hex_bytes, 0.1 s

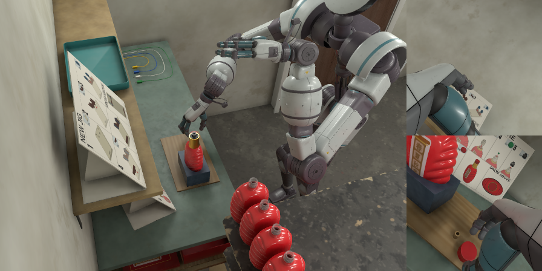R -8 1331 1281, 0 100 0, -89 0 -46, 56, tips 22 20 153, 34 96 155, 9 96 154. L 106 696 1068, -91 14 39, 41 35 84, 119, tips 21 14 152, 30 -130 154, 6 -130 154. Base. Camera 2188, 2 73 68, 100 -3 0

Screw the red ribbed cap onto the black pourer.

80880383B8008008008578008008008008008008007F3800800800800800800800000800800800800800800800800800800800800
